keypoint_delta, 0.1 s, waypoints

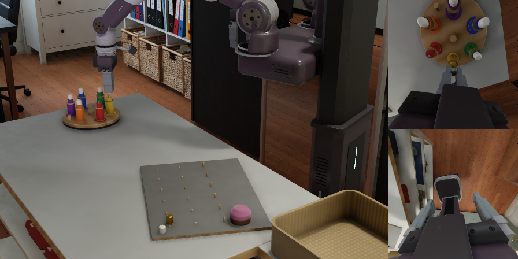R 169 572 2149, 0 100 0, 62 0 78, 94. L -300 676 1943, 0 100 0, 6 0 100, 15. Base. Camera 789, 0 39 92, 100 1 0

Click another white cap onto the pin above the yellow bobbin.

R500500500500500499500500499 L499500500500500486501500515 B500500500
